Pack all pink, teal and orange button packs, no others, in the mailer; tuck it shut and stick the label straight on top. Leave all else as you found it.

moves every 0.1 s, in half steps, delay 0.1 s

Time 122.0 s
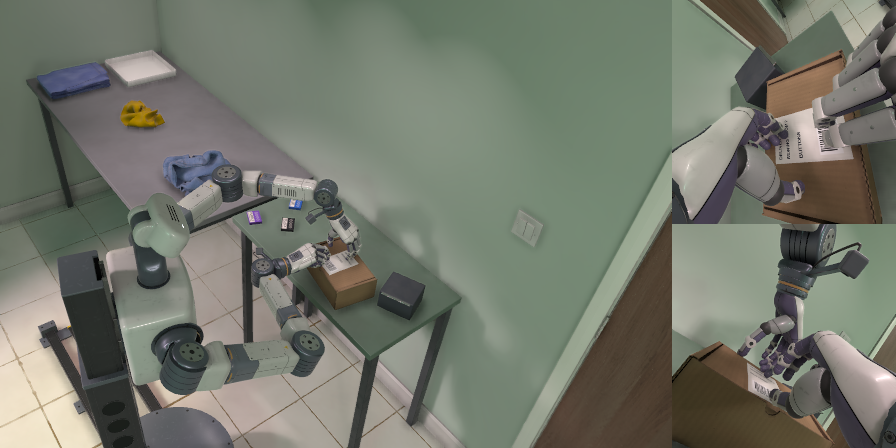C540 R519827602570561537553421532019t515530625i524564625m506564626r490540566l479540559e509820501 L534829618492598518418484555059t515490624i521414626m504417625r488416622l472414609e440781636

R458476442t500480500i500520500m500520500e513494480 L502474490500484500500i500492499m500491500
R477470435 L502484486496474497500i498498500l500496499
R488470435 L504494485496468496500i498503500l500497499
R494468434 L505500482494466496500
R496466433e523486460 L505502482494464496500e494486501
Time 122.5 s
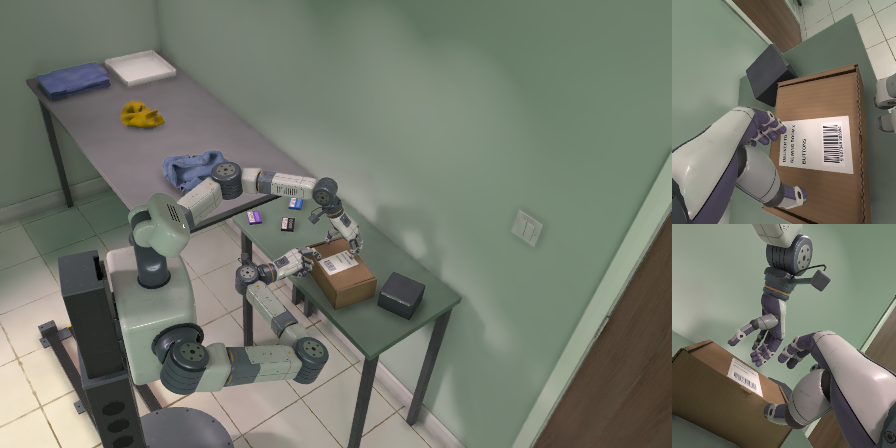C540 R509821587570561537553421532059t515510625i524584625m506584626r490540566l479540559e512820494 L535825615490598515410485541076t515498624i521406625m504408625r488407622l472407608e439778636

R495464431e523482460 L504500480494462496500
R493466432e519484462 L504498480495464494500
R496478451 L503502483495466494500
L504506485496468496500
L502514490496478497500
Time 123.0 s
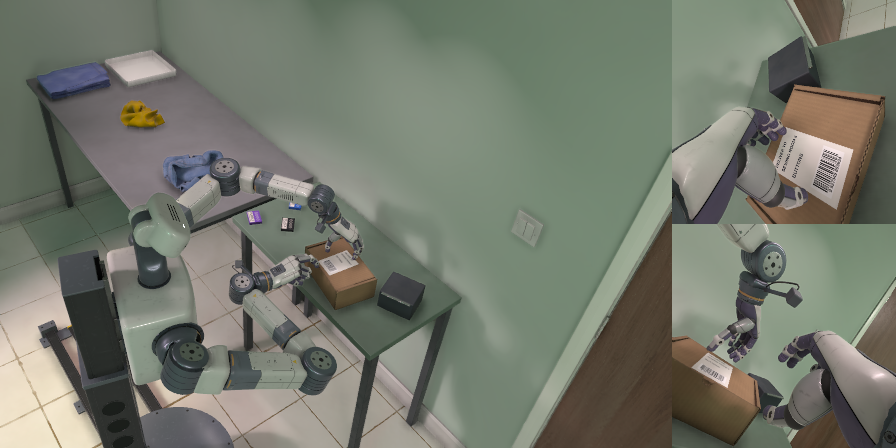C540 R508812570570561537553421532061t515509625i524584625m506585626r490540566l479540559e517816484 L536825610491599506401490511076t515499624i521408625m504408625r488407622l472406608e438775636

R501500502 L502522495498488496500
L499528498498496496500
L499528498499500494500
L498522501500500487500
L496516500501500475500
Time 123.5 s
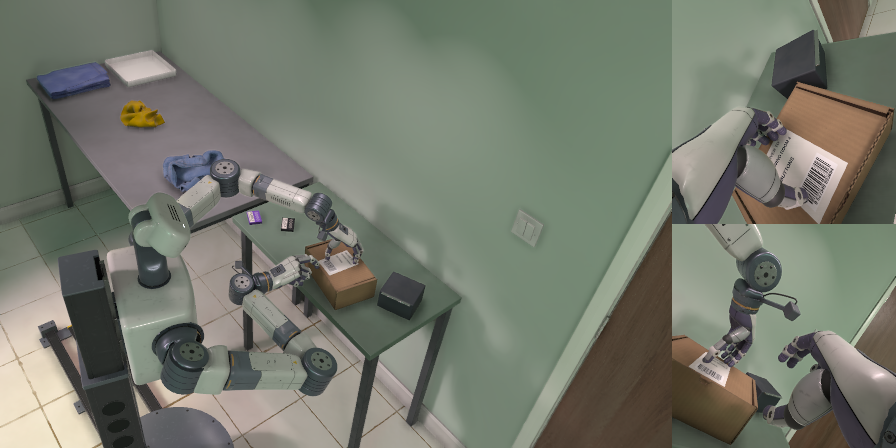C540 R508812570570562537553421532061t515509625i524584625m506585626r490540566l479540559e517816484 L536830609494600503400494500076t515499624i521408625m504408625r488407622l472406608e437777637

L494512501500500478500
L498508501499500489500
L500510500
hold
hold
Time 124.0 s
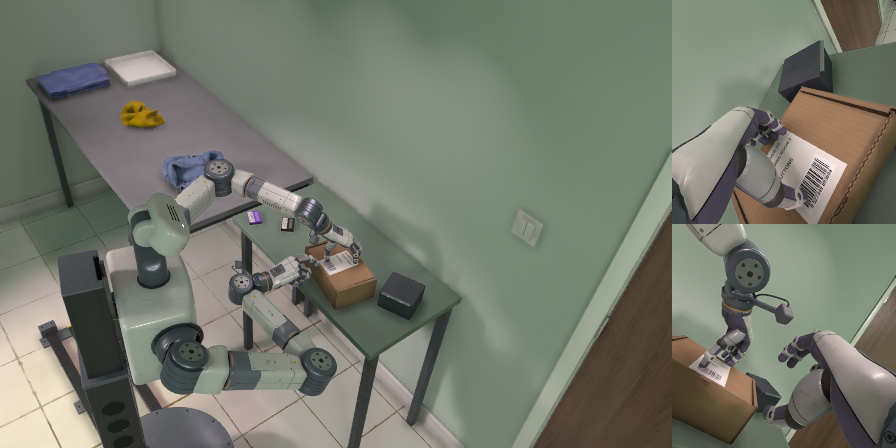C540 R508812570570561537553421532061t515509625i524584625m506585626r490540566l479540559e517816484 L536831608508600503400508500076t515499624i521408625m504408625r488407622l472406608e432780640

hold
hold
R498500501
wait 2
R501500502
hold
Lt501500501
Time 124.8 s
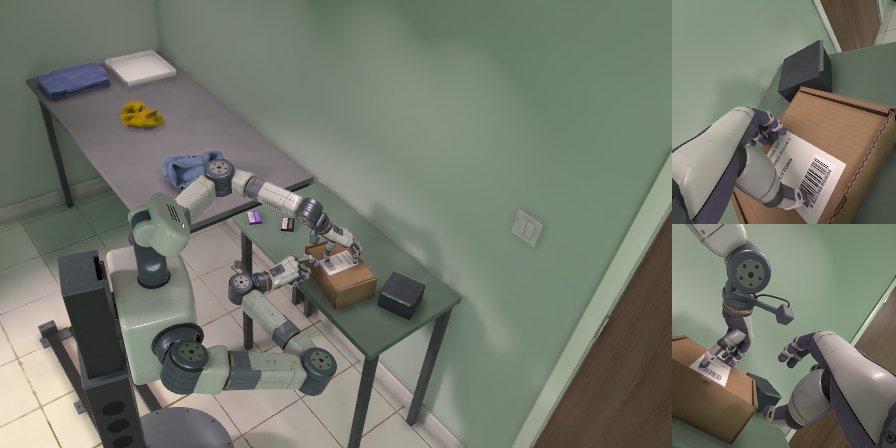C540 R507812570570561537553421532061t515509625i524584625m506585626r490540566l479540559e517816485 L536831608507600503400507500076t514499624i521408625m504408625r488407622l472406608e432779640

L499502503t502500501
L498480501e492484502
L490456503t501508500i500493501m500493500r500493500l500494497
L468444507i500493500
L442452513t499505499
L422462518
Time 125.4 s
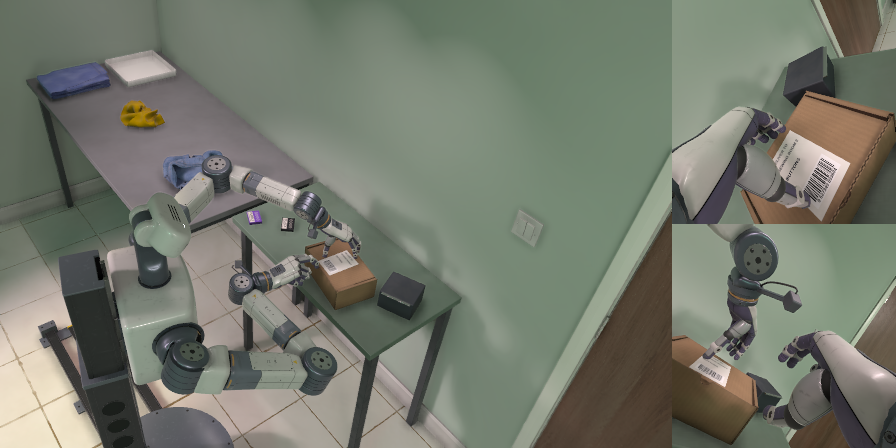C540 R508812570570562537553421532061t515509625i524584625m506585626r490540566l479540559e517816485 L533824609508600503400508500088t516505625i521402626m504402626r488402622l473404606e429776641

L412466521
L410468520
L410468520
L410468520e410496513
L421472517
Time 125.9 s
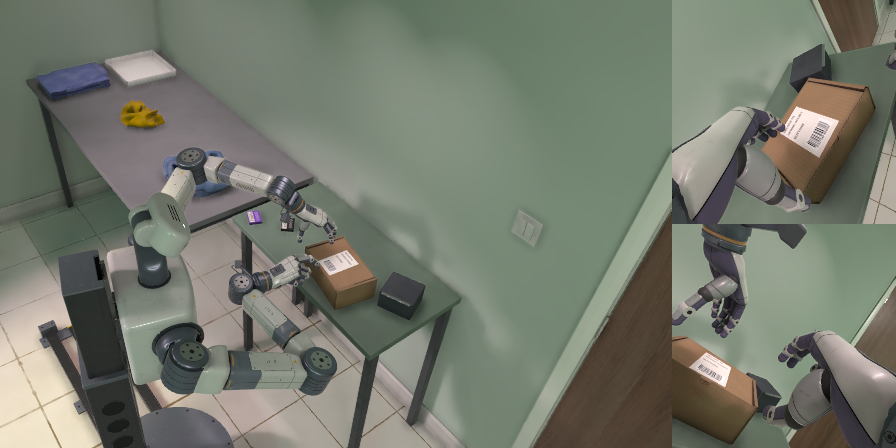C540 R507812570570561537553421532061t515509625i524584625m506585626r490540566l479540559e517816485 L511815614508600504400508500090t515506624i521401625m504401625r488401622l473403606e408775648

L453484510
hold
hold
hold
hold
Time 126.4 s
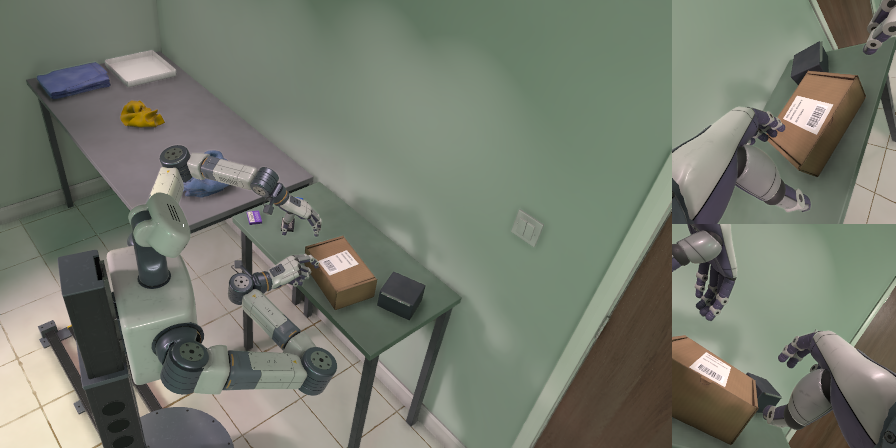C540 R508812570570562537553421532061t515509625i524584625m506585626r490540566l479540559e517816485 L501811617508600503400508500090t515506624i521401625m504401625r488401622l473403606e397775649

hold
hold
hold
hold
hold
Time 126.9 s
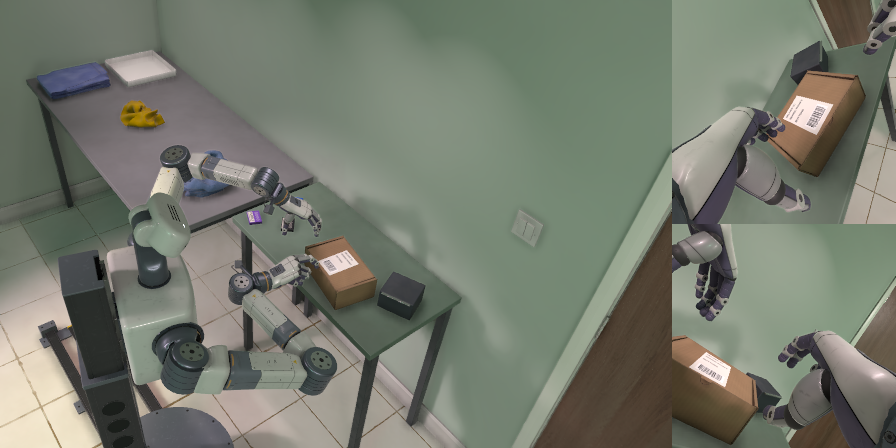C540 R508812570570561537553421532061t515509625i524584625m506585626r490540566l479540559e517816485 L501811617508600503400508500090t515506624i521401625m504401625r488401622l473403606e397775649

hold
hold
hold
hold
hold
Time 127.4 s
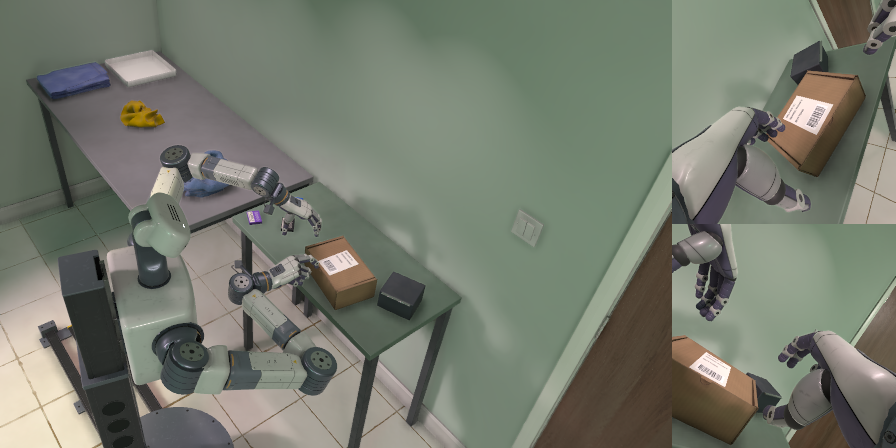C540 R507812570570561537553421532061t515509625i524584625m506585626r490540566l479540559e517816485 L501811617508600503400508500090t515506624i521401625m504401625r488401622l473403606e397775649

done
